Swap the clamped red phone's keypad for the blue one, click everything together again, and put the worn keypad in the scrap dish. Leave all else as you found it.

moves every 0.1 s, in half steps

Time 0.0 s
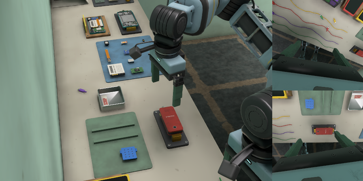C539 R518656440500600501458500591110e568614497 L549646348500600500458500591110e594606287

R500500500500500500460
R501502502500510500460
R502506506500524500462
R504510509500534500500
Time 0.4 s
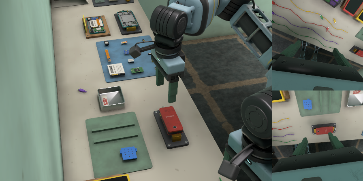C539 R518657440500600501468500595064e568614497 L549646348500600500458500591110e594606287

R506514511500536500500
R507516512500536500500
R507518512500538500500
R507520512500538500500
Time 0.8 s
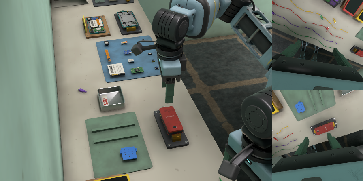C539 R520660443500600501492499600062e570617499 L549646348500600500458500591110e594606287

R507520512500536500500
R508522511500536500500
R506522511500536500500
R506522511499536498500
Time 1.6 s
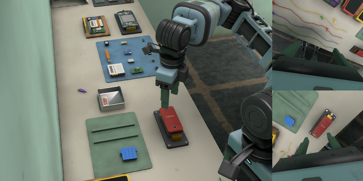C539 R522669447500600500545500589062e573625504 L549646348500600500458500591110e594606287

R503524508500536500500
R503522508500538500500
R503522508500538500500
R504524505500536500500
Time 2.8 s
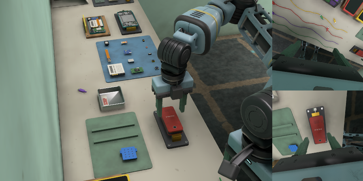C539 R524685450500600500597500524062e577621504 L549646348500600500458500591110e594606287

R500518500500512500500e501506504
R500514500e497510502
R500508500
hold
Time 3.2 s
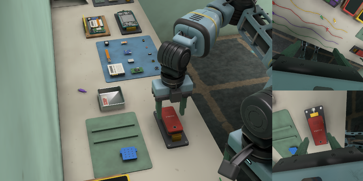C539 R524687450500600500598500522062e577622505 L549646348500600500458500591110e594606287

hold
hold
R504512502
R508526504
R507530502
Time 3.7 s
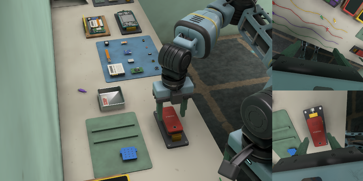C539 R524690451500600500598500522062e577622505 L549646348500600500458500591110e594606287

R503528500
R500522500
R500514500
hold
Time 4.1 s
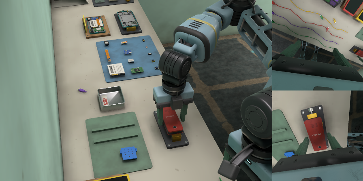C539 R525694451500600500598500522062e577623505 L549646348500600500458500591110e594606287

hold
hold
R500500500498500501474
hold
R500500500500500500500
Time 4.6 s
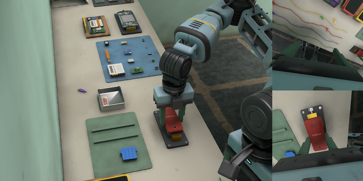C539 R525695451500600499598501522048e577622505 L549646348500600500458500591110e594606287

hold
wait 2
R501494502
R501488502
R500482500
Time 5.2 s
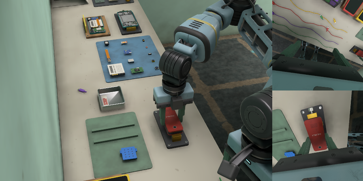C539 R525695451500600499598500522047e577622505 L549646348500600500458500591110e594606287

R500474500
R501478502
R498484501
R500486500
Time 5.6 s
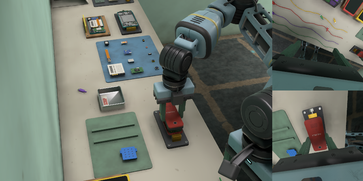C539 R525690451500600500598500522047e578621505 L549646348500600500458500591110e594606287

R500486500
hold
hold
R500500500
hold
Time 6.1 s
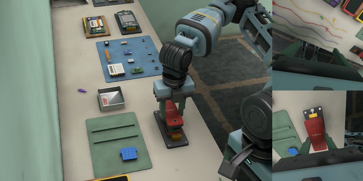C539 R525688451500600500598500522047e578621505 L549646348500600500458500591110e594606287

hold
R500496500
R496494498
R479492496
R461492495
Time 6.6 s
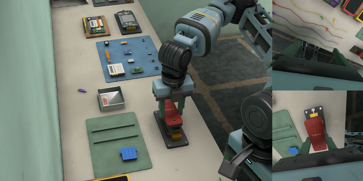C539 R523687450500600500598500522047e577622504 L549646348500600500458500591110e594606287

R452494494
R452498494
R452500494
R452502496e463506481
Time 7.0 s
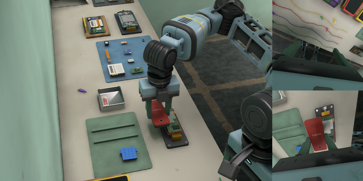C539 R514686449500600500598500522047e568631503 L549646348500600500458500591110e594606287

R444502495e468442464
R431502492501500502500e460420447
R422506487
R412510487
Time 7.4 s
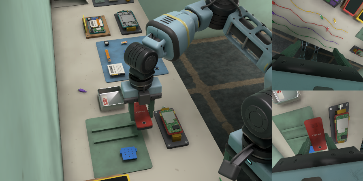C539 R501687448500600500598499522047e559619493 L549646348500600500458500591110e594606287

R403516488
R400526488501500502500
R412534489
R434540492
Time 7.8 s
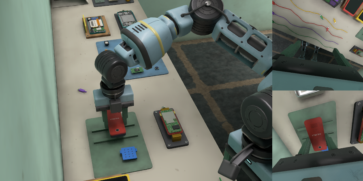C539 R479692444501600500598499522047e545617477 L549646348500600500458500591110e594606287

R460542497
R483532501
R496520501
R498510501
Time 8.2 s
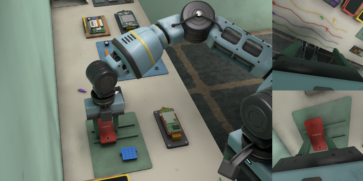C539 R473699443500600500598500522047e540620473 L549646348500600500458500591110e594606287

hold
hold
R501502502500500500510
R501502502500500500508
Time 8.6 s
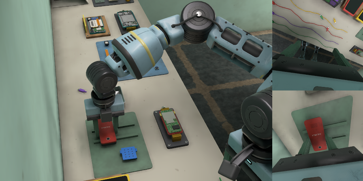C539 R473699443500600499598500522048e540620473 L549646348500600500458500591110e594606287

hold
hold
hold
R500492500
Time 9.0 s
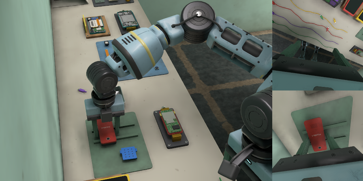C539 R474699443500600500598500522055e540620473 L549646348500600500458500591110e594606287

R500480500
R513468500
R532460503
R558464506
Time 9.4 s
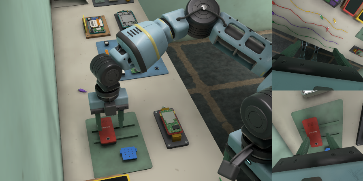C539 R478692444500600500598500522055e544618476 L549646348500600500458500591110e594606287

R577472509
R591480511
R594486511
R588494511
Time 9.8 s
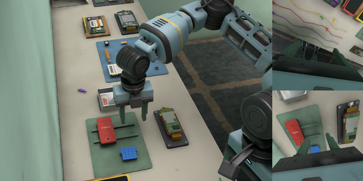C539 R497688446499600500598501522055e556618490 L549646348500600500458500591110e594606287

R580498509
R573500510e544568555
R562502508e537570545
R551504504e531534527
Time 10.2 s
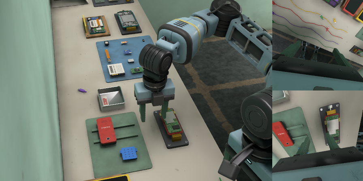C539 R510688448499600500598501522055e566631502 L549646348500600500458500591110e594606286

R546504505e532482513
R548504506e538450507
R552510508e541446504
R552518508499500498500
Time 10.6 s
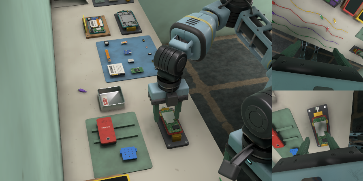C539 R522691450499600501598501522055e574624504 L549646348500600500458500591110e594606286

R534522505
R511522502
R500518500
R497510500
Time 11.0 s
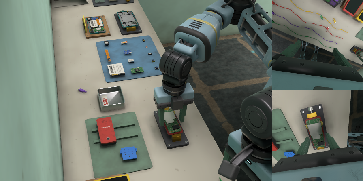C539 R525695450500600500598500522055e577621504 L549646348500600500458500591110e594606286

R500504500
hold
R500500500
hold
R500500500500500500482
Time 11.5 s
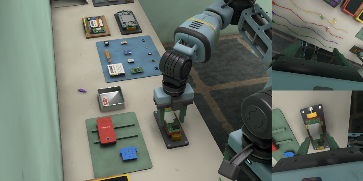C539 R525695450500600500598500522055e576622504 L549646348500600500458500591110e594606286

R500500500
hold
hold
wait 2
R500496500
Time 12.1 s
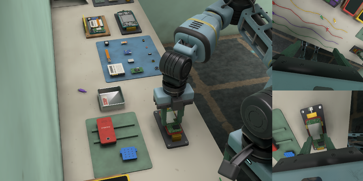C539 R525695450500600500598500522041e576622504 L549646348500600500458500591110e594606287

R500492500
R500486500
R497480500
R482478499
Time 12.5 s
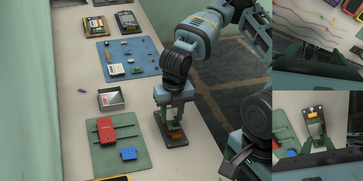C539 R524691450500600500598500522041e577621504 L549646348500600500458500591110e594606287

R462480499499500498500
R446488496
R441494495
R442500496498500501500e460544490
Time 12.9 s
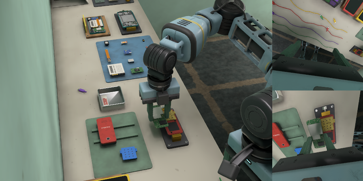C539 R513689449501600499598499522041e569630503 L549646348500600500458500591110e594606286

R447502500e468498481
R447504500498500501500e471460472
R445506497
R436518496498500501500
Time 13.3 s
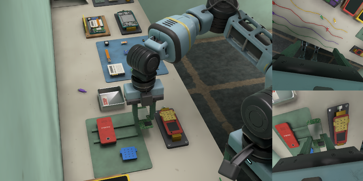C539 R501690449501600498598500522041e562625498 L549646348500600500458500591110e594606287

R431528495497500500500e453482458
R445536497
R466540498498500501500
R484532499
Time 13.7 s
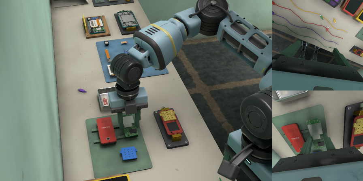C539 R491698448501600496598500522041e554623490 L549646348500600500458500591110e594606287

R496520501498500501500
R501510502
R501506502
R500504500
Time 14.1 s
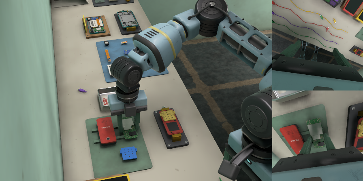C539 R491700448501600496598500522041e553624490 L549646348500600500458500591110e594606287

hold
hold
R500502500500500500517
hold
hold
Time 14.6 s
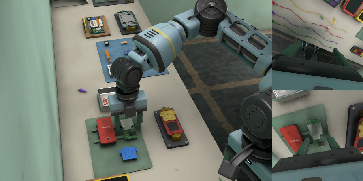C539 R491700448501600496598500522058e553624490 L549646348500600500458500591110e594606287

hold
R500494500
R500484500
R510468503
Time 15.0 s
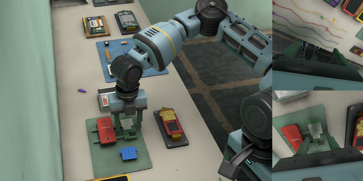C539 R491698448501600496598500522058e553623490 L549646348500600500458500591110e594606287

R524456509503500500500
R543456517e539526541
R558468524e546574558
R568482526502502499500e549624561
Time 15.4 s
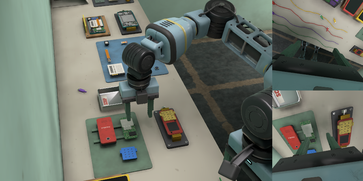C539 R501690452500600497598501522058e561630499 L549646348500600500458500591110e594606286

R569490525e537656542
R569496525502500499500e536658521
R570502530504500499500e532634503
R567510529e541592504
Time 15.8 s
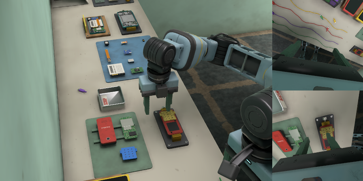C539 R516689458499600499598501522058e569662504 L549646348500600500458500591110e594606286

R561520527e548548511
R540526520503502498500e540518513
R517526509e520502507
R501518502e509494506
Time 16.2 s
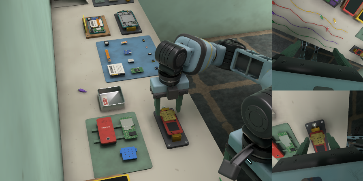C539 R522694461500600500598500521058e577669506 L549646348500600500458500591110e594606287

R500512500e506492505
Re501494502
hold
hold
hold
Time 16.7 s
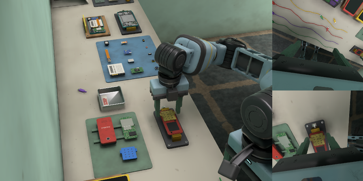C539 R522695461500600500598500521058e578668507 L549646348500600500458500591110e594606287

R500500500500500500477
hold
hold
hold
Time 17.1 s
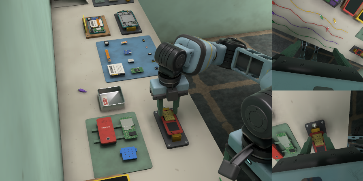C539 R522695461500600500598500521038e578668507 L549646348500600500458500591110e594606287

hold
hold
R500498500
R500492500e500488503
R498484501e498480504
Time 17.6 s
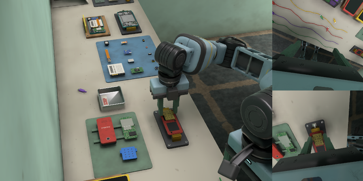C539 R522694461500600500598500521037e578667507 L549646348500600500458500591110e594606287

R497478502e495478504
R483468511
R461462522
R435466537501498502500
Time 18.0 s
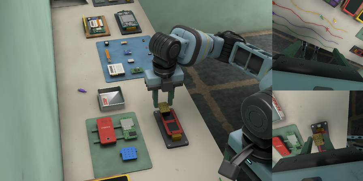C539 R517687464500600500598500521037e575662507 L549646348500600500458500591110e594606287

R419476549
R411486555
R407492556
R407500556
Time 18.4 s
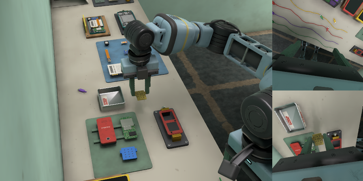C539 R498684475501600500598500522037e568650505 L549646348500600500458500591110e594606287

R408504557
R408510557
R412516557
R429526546502498503500
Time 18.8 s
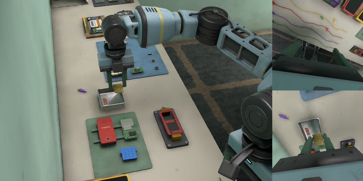C539 R479686487500600499598500522037e557636497 L549646348500600500458500591110e594606287

R450534530
R475530517
R492522506
R498512501
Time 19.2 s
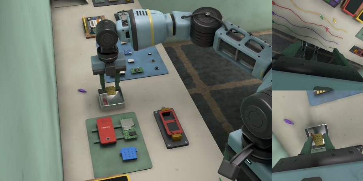C539 R474692489500600500597500523037e551634492 L549646348500600500458500591110e594606287

hold
hold
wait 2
R500510497502500499500
R502520493
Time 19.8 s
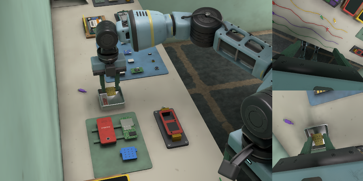C539 R474693489500600500597500523037e551634492 L549646348500600500458500591110e594606287

R501528494
R500530497
R500528500
R501522502
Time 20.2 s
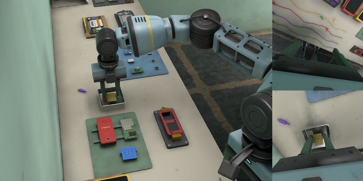C539 R474699488500600501597500523037e551636491 L549646348500600500458500591110e594606287

R500514500
R500508500
hold
hold
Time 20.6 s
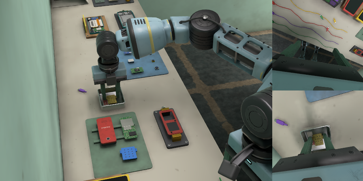C539 R474701488500600501597500523037e551636491 L549646348500600500458500591110e594606287

R500502500500500500517
hold
hold
hold
